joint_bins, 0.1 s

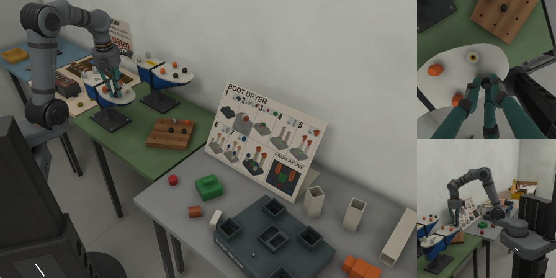R joints 68 -27 13 107 -20 70 161, 360 -352 246, 0 0 -100, -65 -76 0, 22. Torso joints 810. Base. Camera -899 -469 992, 75 -16 -65, -24 -97 -4

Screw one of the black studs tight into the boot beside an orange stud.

127 130 128 128 128 128 136 36 128 128 128 128
